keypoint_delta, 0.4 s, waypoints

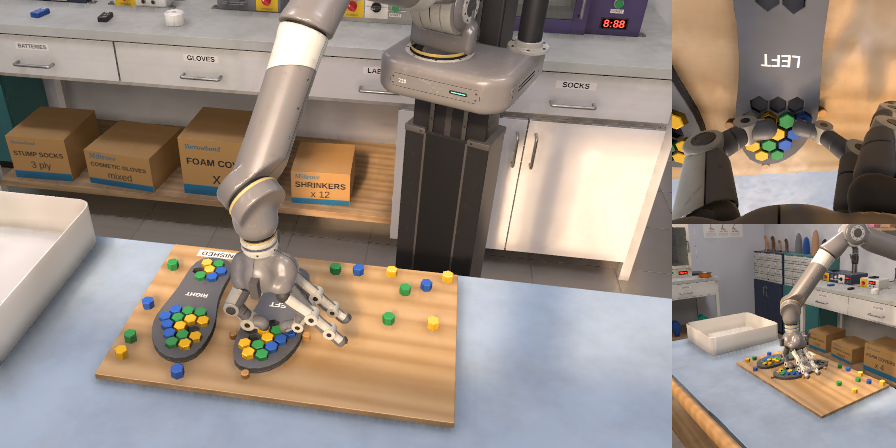R -100 824 885, 9 100 -2, 98 -9 -16, 18, tips 0 -20 154, 30 122 160, 0 21 160, -30 124 157. Base. Camera 862, 1 56 83, 100 -1 0

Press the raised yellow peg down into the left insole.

R500504500490502503515499500t500490507i500504496m500504500r500500500 B500500500
